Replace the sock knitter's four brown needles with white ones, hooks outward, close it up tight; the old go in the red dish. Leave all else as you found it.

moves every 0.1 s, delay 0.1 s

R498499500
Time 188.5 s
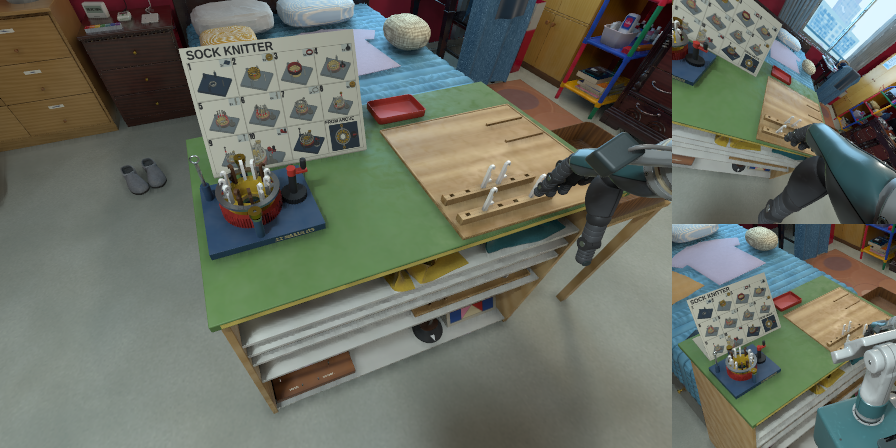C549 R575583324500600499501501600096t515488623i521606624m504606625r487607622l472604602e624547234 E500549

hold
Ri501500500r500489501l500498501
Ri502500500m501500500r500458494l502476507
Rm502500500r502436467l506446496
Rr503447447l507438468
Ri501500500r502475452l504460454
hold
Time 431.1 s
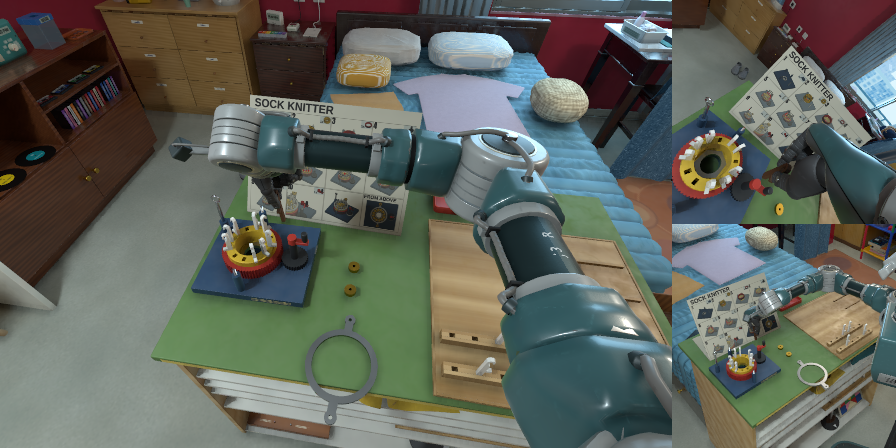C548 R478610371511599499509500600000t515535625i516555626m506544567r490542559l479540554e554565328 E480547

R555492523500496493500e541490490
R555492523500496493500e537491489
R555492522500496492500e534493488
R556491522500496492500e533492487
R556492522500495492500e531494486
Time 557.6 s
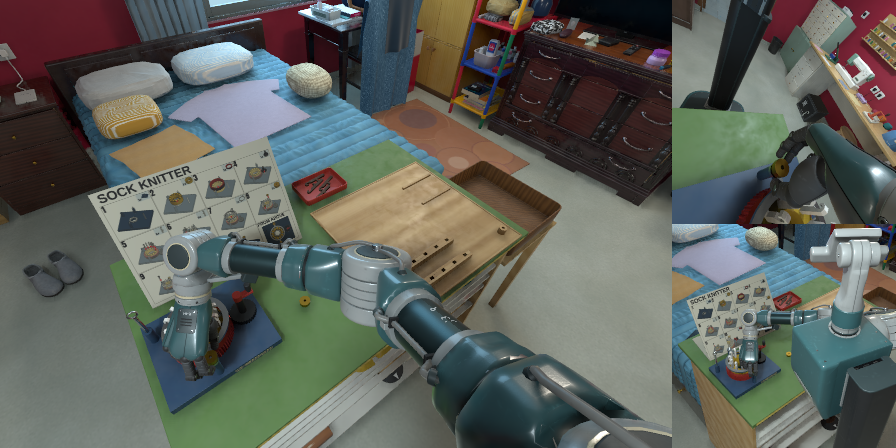C548 R439663312499600500499500400029t515525624i524569625m506569626r490540562l479540557e514601314 E480547

R501499498500491499500r500500502
Rr500500502l500500502
Rr500500502
hold
hold
Rt500505500i499496500m500494499
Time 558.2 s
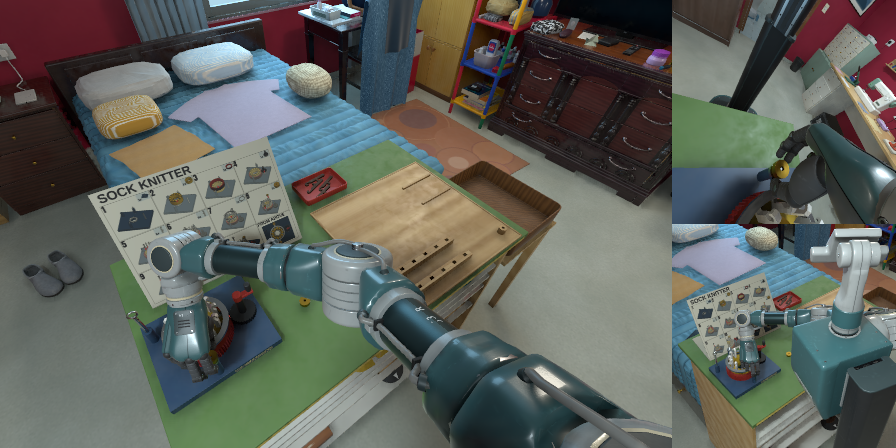C548 R440663312500600500514500401029t515525624i524569625m506569626r490540566l479539559e507598313 E480547

hold
Rt500505500i500496500m500494500
Rt500499500i500496500m500495500
Ri500496500m500501500
Ri500496500
R500500499501510500500t500504499i500499500m500498499
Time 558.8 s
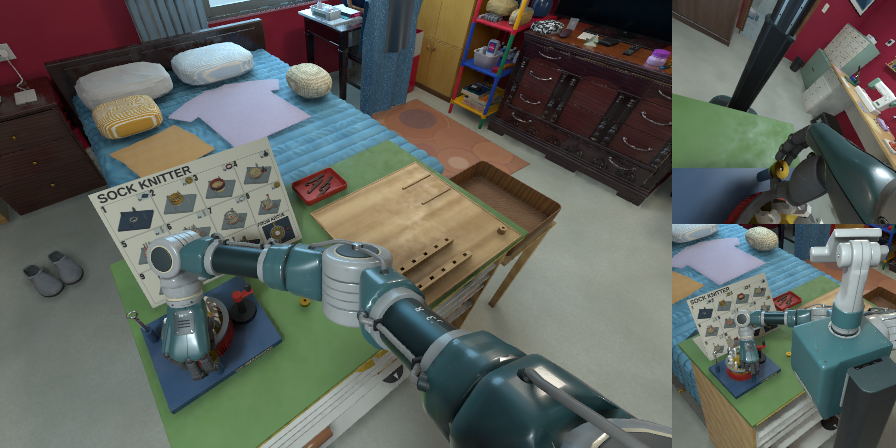C548 R439663312500600500513500401023t515526625i524563625m506564625r490540566l479539560e507598313 E480547

R500501499501530500500t501511498i499497499m500494499r500500499l500500499
R500500500500548500500t501512497m500493498r500500497l501500497e546516506
R500500500499556501500t502512497i499495498m499493498
R500500499499557501500t502513497i499494498r500500497
R500500499500557501500t502514497i499492498m499491497r500500497l501500498
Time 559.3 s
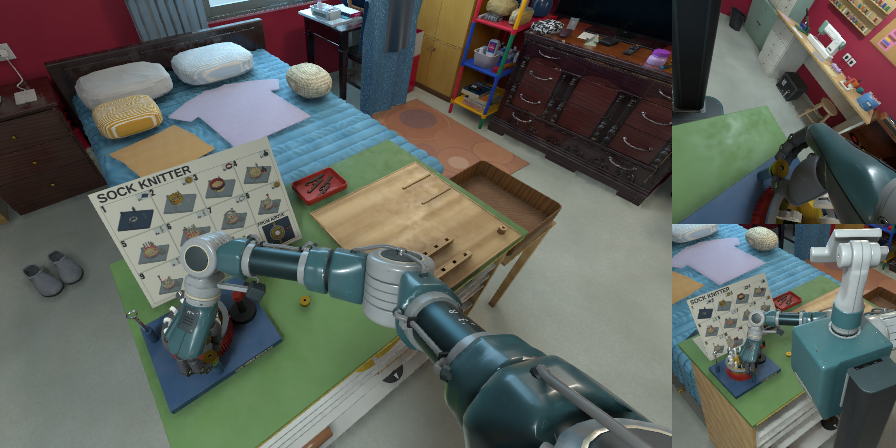C548 R439663312500600500443500418019t515529624i524563625m506563625r490540563l479540557e527606314 E480547

R500499499500556500500t502515496i499492498l500500498
R499499498500555501500t502516495i499491497m500490496r500500497l500500498e537519485
R499500498500554501500r500500497l500500498e527527475
R499500498500554501500l500501498
R499499499500549500500
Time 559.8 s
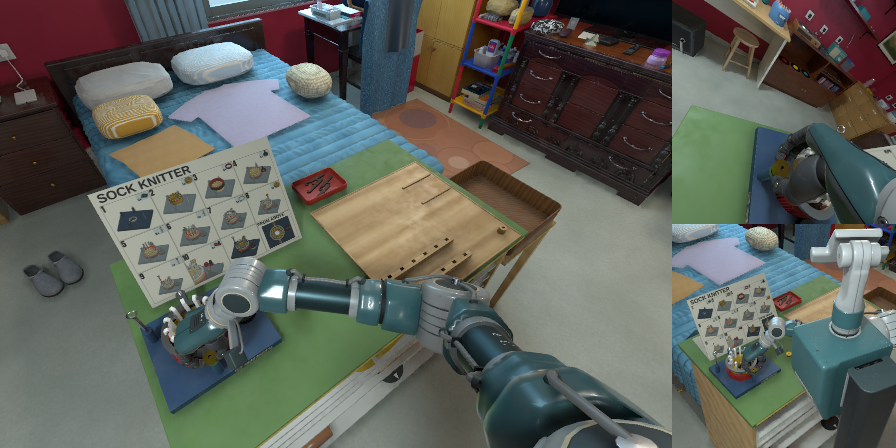C548 R439663312500600499400500498018t514529624i524562625m506563626r490540559l479540554e544617305 E480547

R499499499501530500500i498493498r500501498l500501498
R499499499501512500500
Rt502515496l500501498
Rt502510497i499495498m500492497r499501499
Rm500493497
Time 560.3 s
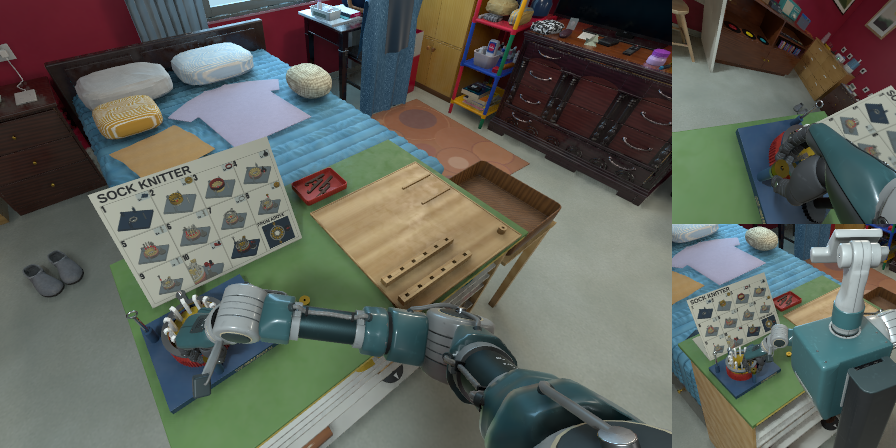C547 R439663312500600500403500525019t515528624i524562625m507563625r490541556l478542551e544621300 E480547

Rt500504499i500498499m500497499
R499499499500499500500t500501500i500500501m499500500r501499501l500499501
R500500499500484500500t500499500i500501500m500501500
R500500499500464500500t500499500i500502500m500502500
R500500499500451500500t500499500i500503500m500503500e491473529
R500500500500447500500t500497500i500504500m500504500
R500500498500446500500i500504500
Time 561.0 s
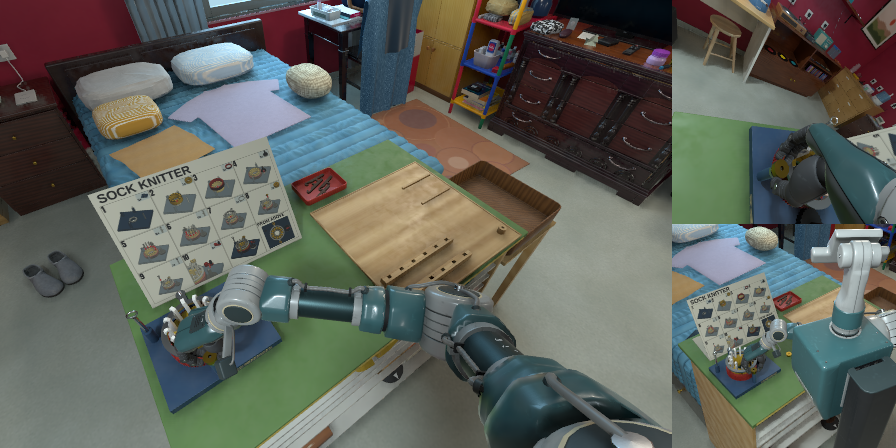C548 R439663312500600500403500476024t515526624i524566625m506566626r491540557l478541552e541612310 E480547

R500499499500444500500t500498500m500503500r500500501l500500501
R499499498500443500500r499499502l501498502
R499499498500443500500r499501505l501499505
R500500498500443499500r499500504
R501500498500443499500r500499503l500500503
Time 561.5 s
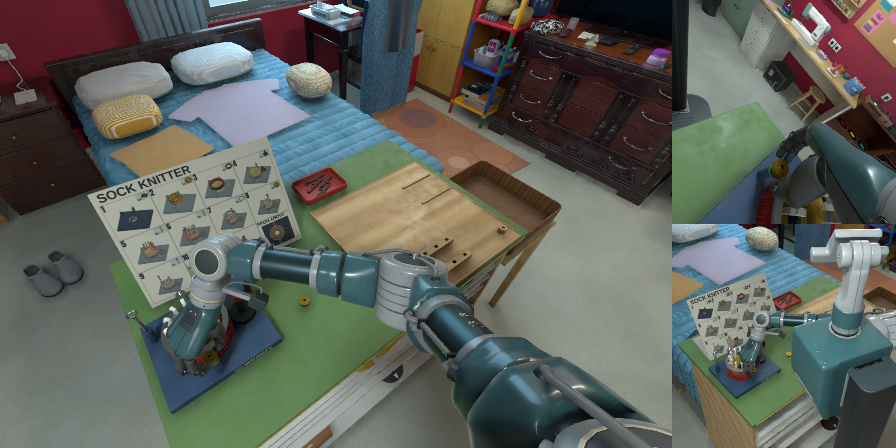C548 R439663312499600501455500411030t515524624i524569625m506569626r490540559l479539554e524605314 E480547

R500499498500455499500r500500502l500500502
R500499498500476499500r500500502l500500502
Rr500500502
R502500499500499499500r500500502l500500502
Rr500500502
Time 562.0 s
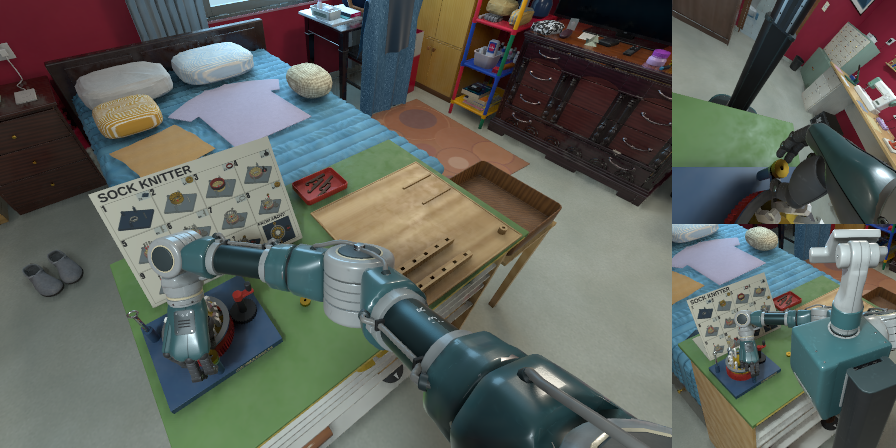C548 R440663312499600500513500401031t515524624i524569625m506569626r490540564l479539559e508599313 E480547

Rt500503500i500497500m500496499
Rt500505500i500495500m500494500
Ri500495500
Rt500505500i500495500m500495500
Rt500499500i500495500m500499500
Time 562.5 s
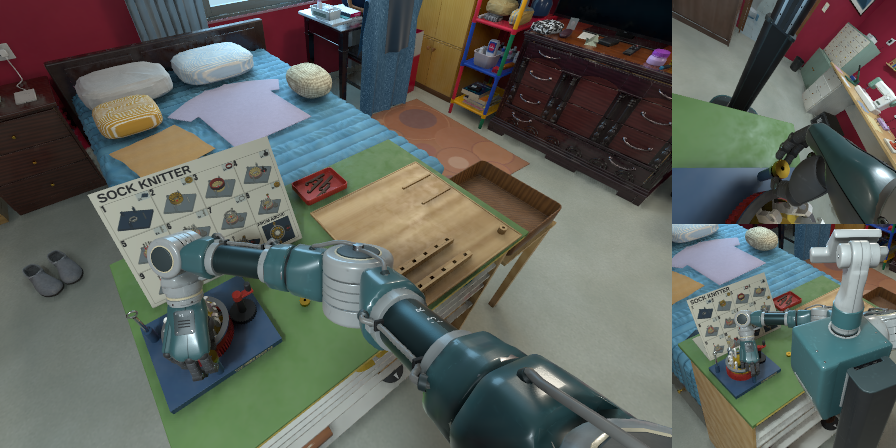C548 R440663312500600500513500401022t515528625i524564626m506565626r490540566l478539560e507599313 E480547

Rt500499500i500494500m500500499
Rt501506498i499497499m500496498l501500499
Rt501513497i499495498m500493497r500500497l501500497
R499500500500503500500t501514497m500493498
R499500499500521500500t501512497i499494498r500500497
R500499499500542500500m500493498r500500497l501500497e540514506
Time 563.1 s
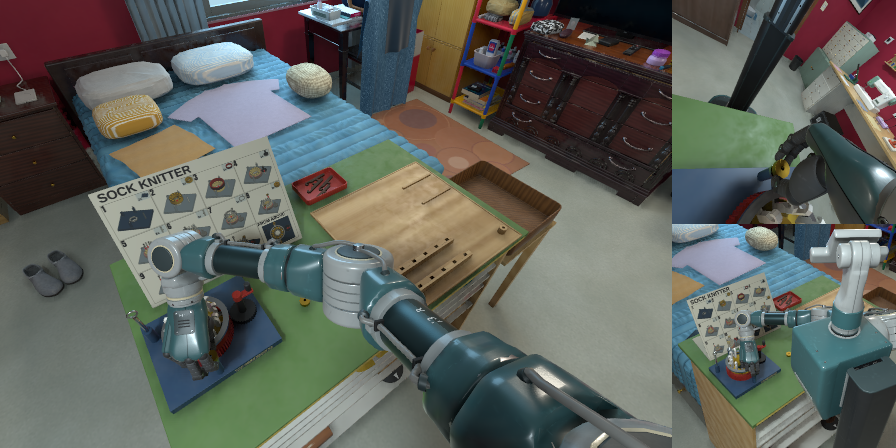C548 R439663312500600500510500400019t515529624i524563626m506564625r490540563l479539557e507599313 E480547

R500499499500554501500t501511497i498492498r500500497
R500499499500557501500t501513496i498492497m499492497
R500499499500557501500t502515496i498491497m499491496r500500497l500500498
R500499499500557500500t502513496i498492497m500492497l500500498
R499499499500555500500t502515496m500491497r500501497l500500498
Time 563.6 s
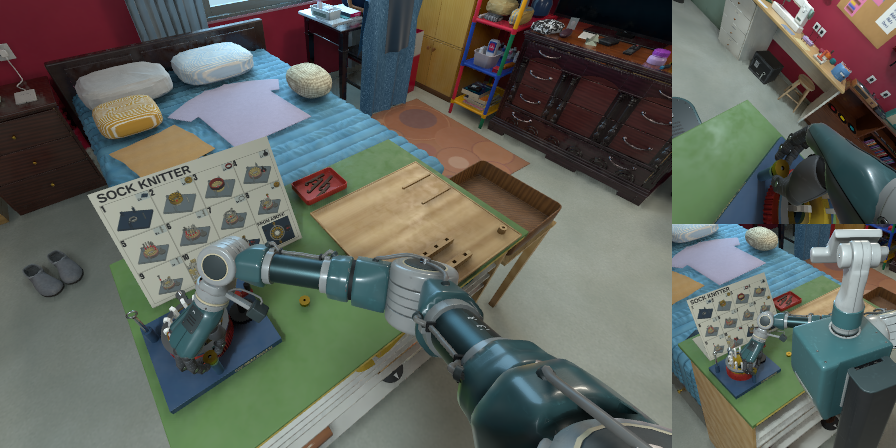C548 R439663312501600500420501440018t515530624i524563625m506563625r490539559l479539553e535609312 E480547

R499499499500554501500i498491497l500501498e530524478
R499499499500554501500m500491496
R499499499500553501500t501516495r499501499e510532466
R499499499501538500500r499501499l500501499
R499499499501518500500
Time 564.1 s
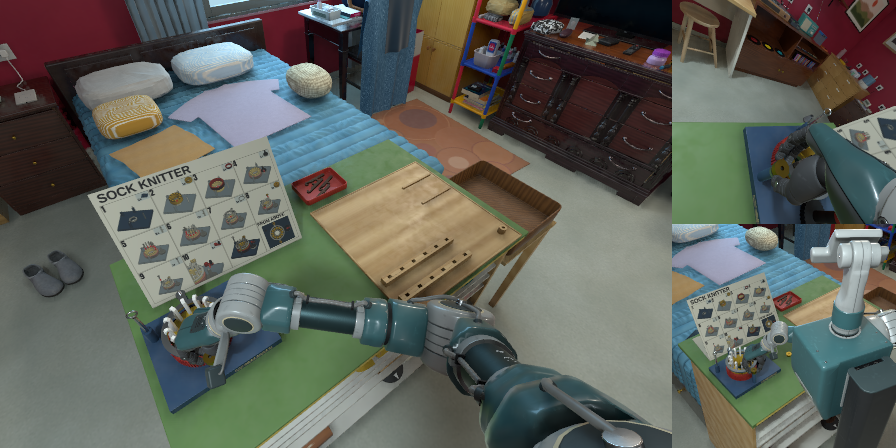C547 R439663312500600499402500521018t514530624i524563625m507563625r490541557l479541551e544622300 E480547

hold
Rt501511497i499493498m499493497r500502499l500501500
hold
Rt501507498i499496499m500496498r500501500
Rt500502500i500499500m501499500r500499500l500499500
R500499499500491500500t500499500i500501500m501501500
R500499499500471500500t500499500i500502500m500502500r500499500
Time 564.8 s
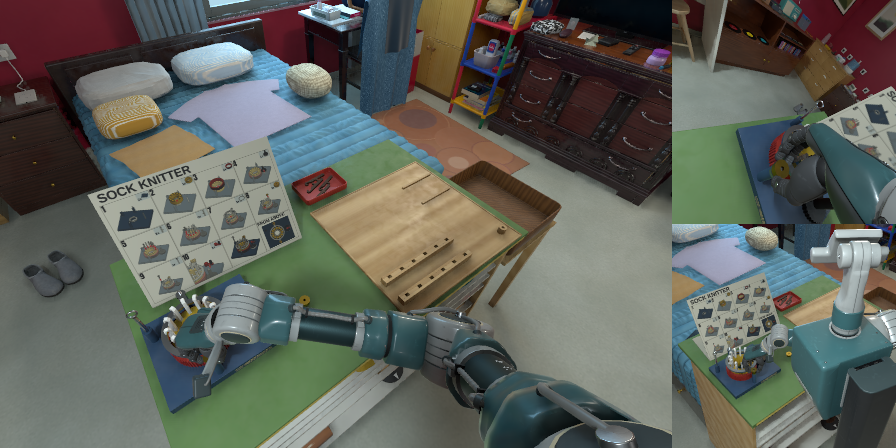C547 R439663312500600500403500525020t514528624i524563625m507563625r490542556l478542551e544622299 E480547

R500500499500454499500t500499500i500502500m500502500
R500500499500447499500t500498500i500503500m500502500
R500500499500446500500t500497500i500503500m500504500
R500500498500444500500
R500499498499443500500i499502500r500498503l500500503
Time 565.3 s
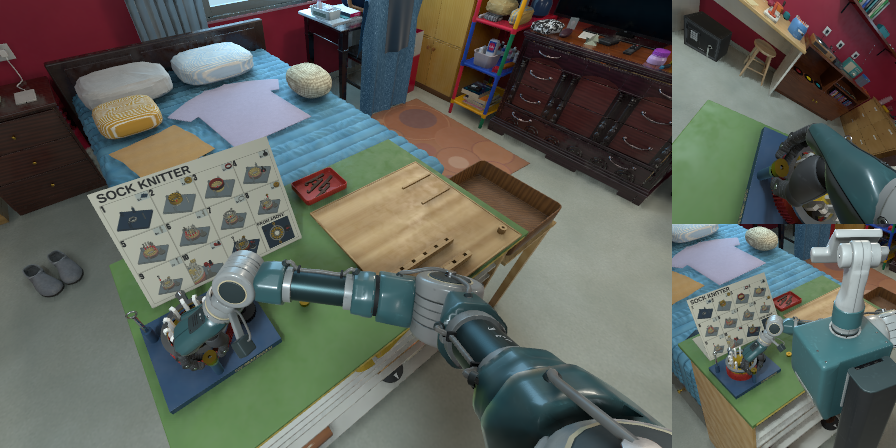C548 R439663313500600501415501448027t514525624i524568626m507568626r490541556l478541551e535609312 E480547

R500499498499443500500r500499506l501499503
R500500498500443500500r500499505l501498506
R500500497500443499500l501500504
R500499498500450499500t501500500r500501504l500500503
R500499498500469499500l500500502
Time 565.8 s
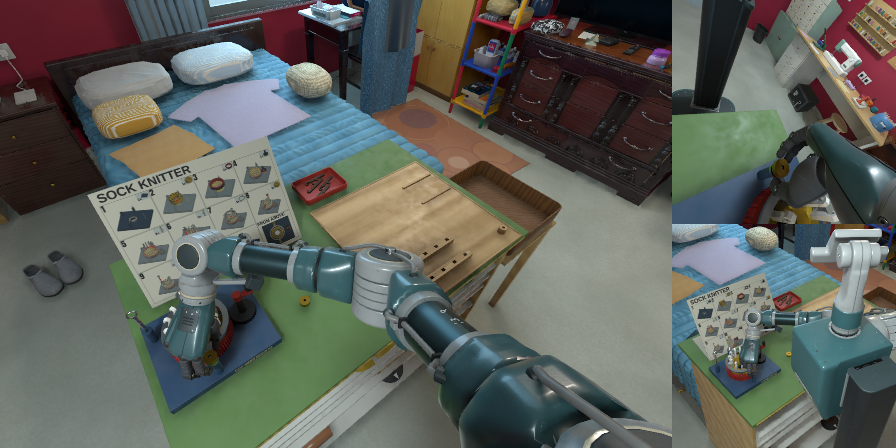C548 R439663312499600500495500400030t514524624i523569626m507569626r490540562l479540557e510600313 E480547

Rr500501503l500500502
Rr500500502
R501500499500500499500l501500501
hold
hold
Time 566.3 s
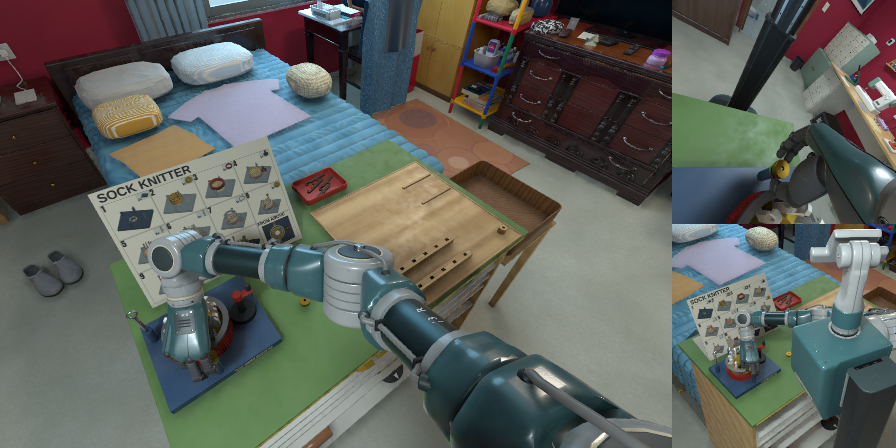C548 R440663312500600500513500401030t515524624i523569626m507569626r490540566l479540559e507599313 E480547

Rt500501500i500498500m500498500
Rt500505500i500495500m500494500
Ri500495500
Rt500505500i500494500m500494500
Rt500502500i500494500m500499500
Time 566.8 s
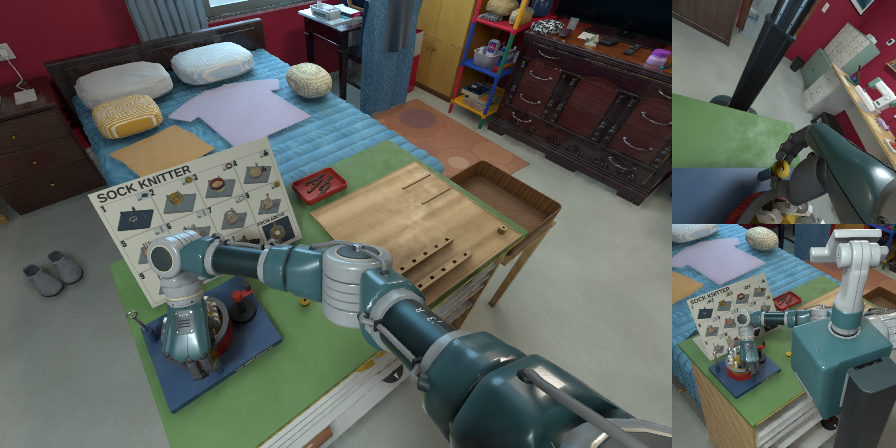C548 R440663312500600500513500401021t515528625i524564626m507565626r490540566l479540559e507599313 E480547

Rt500499500i500494500
Rt500505499i500498499m499496498
Rt501512497i499496498m499492497r500500497l500500498
Rt501517495i499494497m499491496
R500500499500515500500t501512496i499495498m500493497r500500497l500500497
R499500499500537500500t501511497r500500497
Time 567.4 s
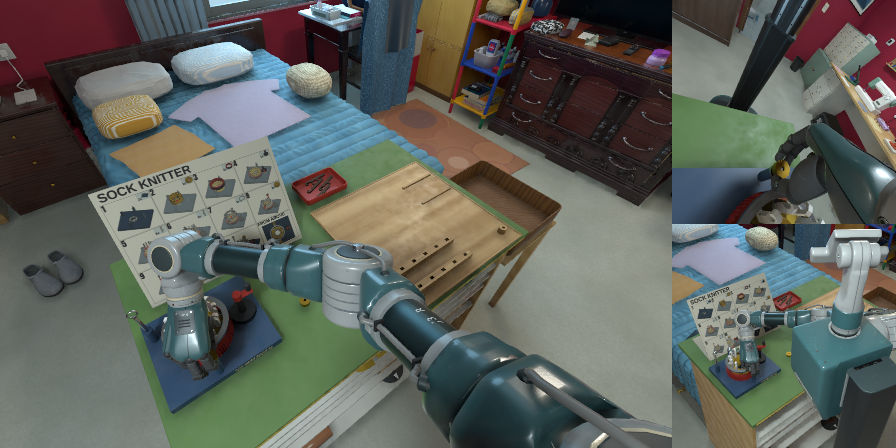C548 R440663312500600500513500401018t515530624i524562625m506564626r490540564l479540558e507599313 E480547

R500499499500552501500t500512496i499494498m500492497r500500497l501501498
R500499499500556501500t500513496r500500497l501501498e555519501
R500499499500557500500t500515496i498492498m499491497r500500497l500501498
R499499499500557500500t501516495m499490496l500500498
R499499499500556501500r500501497l500500498
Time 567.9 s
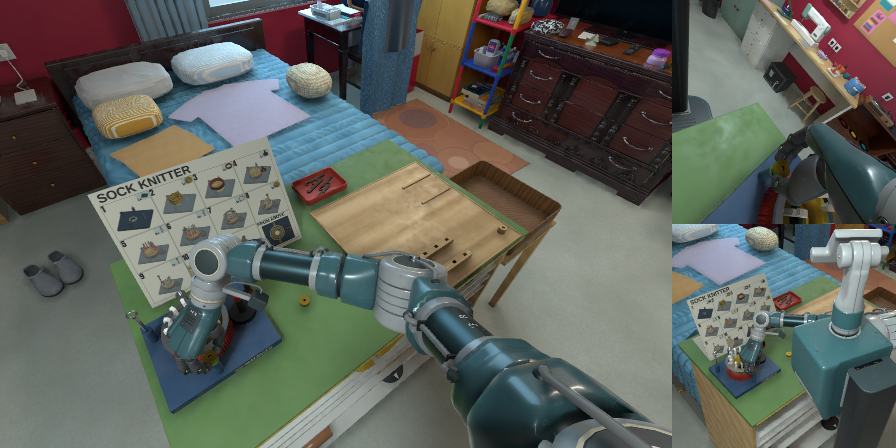C548 R439663312501600500430501428018t515530624i524562625m506564626r490540559l479541554e534609312 E480547

R499499499500555501500i499492497l500501498
R499500499500554501500l500501498
R499500499500554500500
R499499500500543500500r499501499
R499499500501524500500
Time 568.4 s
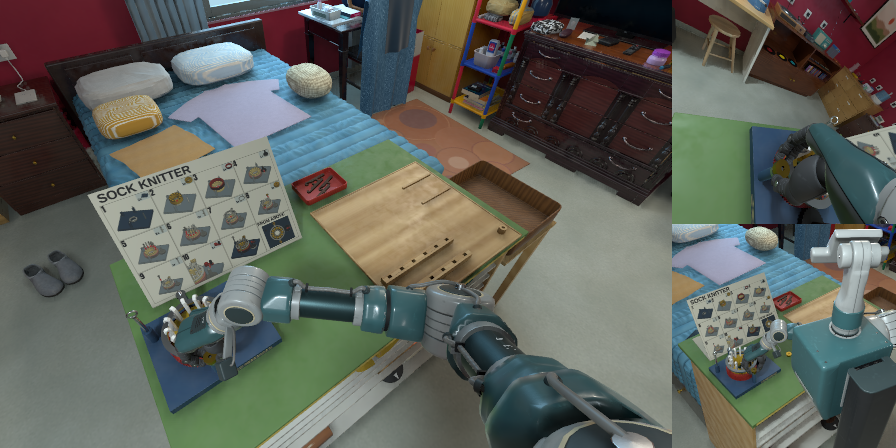C547 R439663312500600499401500513018t515530624i524562625m506564625r490541557l478542551e545619303 E480547

hold
Rr500502499
hold
R500499500500499500500t500512497i499494499m500493498r500501500
Rt500504499i500498499m500498499r500499500
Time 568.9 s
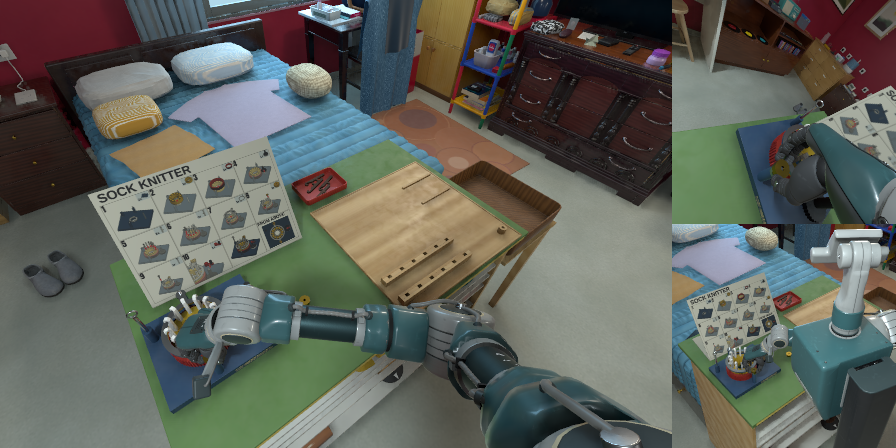C547 R439663312500600500403500525018t516530624i524562625m506564625r490543556l478542551e545620301 E480547

R500499500500496500500t500499500i500501500m500501500
R500500499500479499500t500499500m500501500r500499500
R500500499501459499500t500498500i500502500m500502500e495476525
R500500500501448499500t499498500i500502500m500502500
R500500499500446500500t499496500i500503500m500504500
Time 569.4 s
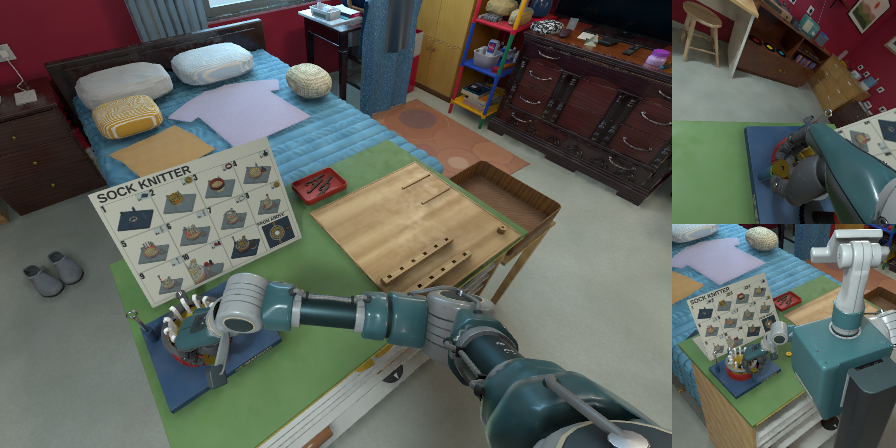C547 R439663312501600501401501490023t516528624i524565625m506566626r490542556l478542551e543613309 E480547

R499499498499445500500t500498500
R500499498499443500500i499502500
R499499498499442500500r500500501l500500501
R499499498500442500500r500499504l500500503
R499499498500443500500t499499500i500501500l500499503
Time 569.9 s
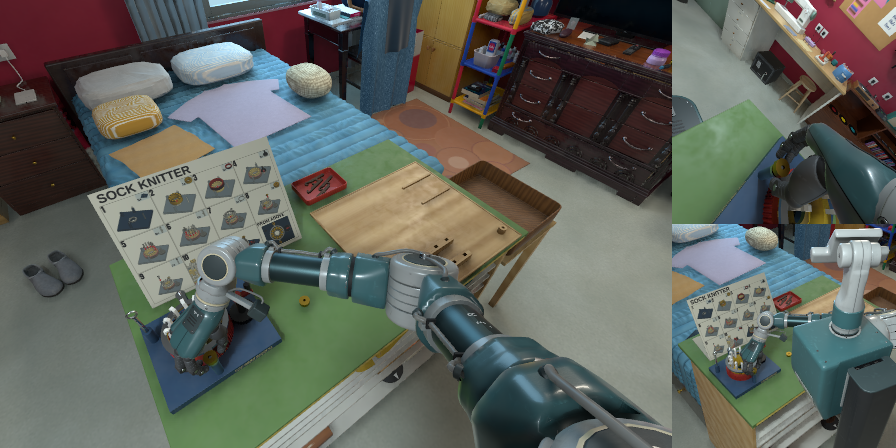C548 R439663312500600501442501418029t516525624i524568626m506570626r490542556l478542551e528605314 E480547

R500499498500444499500r500499507l501498505
R500499498499460499500l501498504
R500499498499481499500l500500503
R501499499r500500502l500500502
Rr500500502l500500502
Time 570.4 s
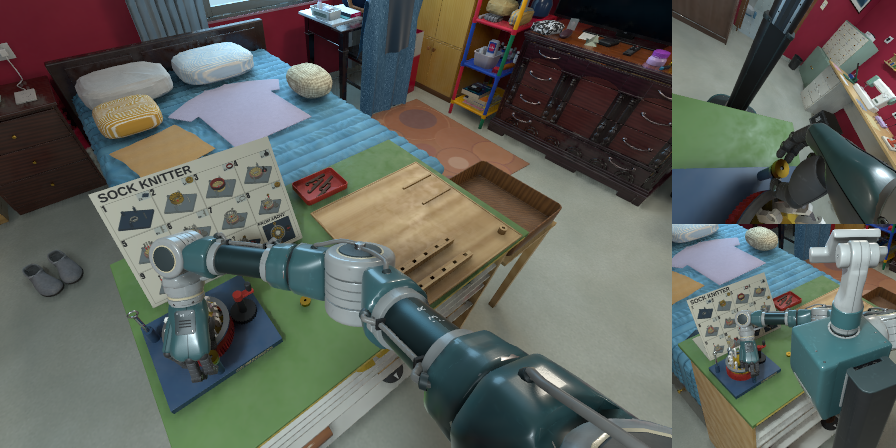C547 R440663313500600500512500401030t515524624i524569626m506570626r490540564l479540557e508598313 E480547

hold
Rt500504500i500495500m500495500
Rm500494500
Rt500504500i500494500m500494500
Rt500499500i500494500m500494499
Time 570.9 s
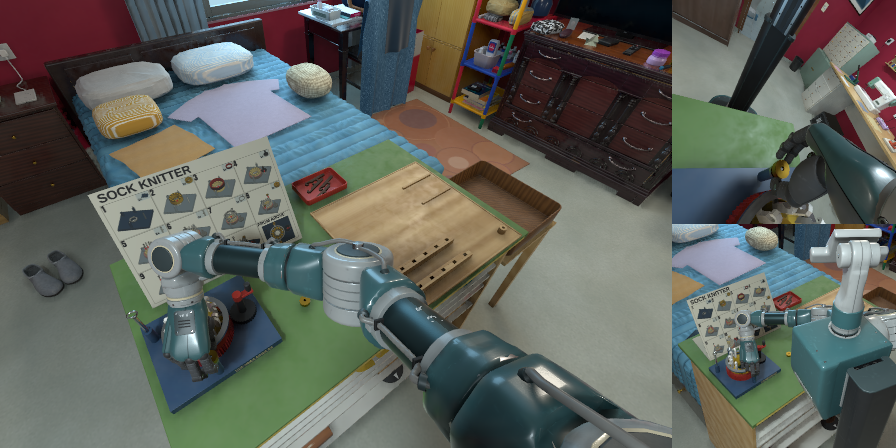C548 R440663312500600500513500401024t515527624i524566626m506566626r490540566l478539559e507598313 E480547

Ri500494500m500499499
Rt500505499i500497499m500497499
Rt501513497i499496498m500495498r500500497l501500498
Rt501516496i498494497m500493497
R500500499500507500500t501511498r500500497l501500497
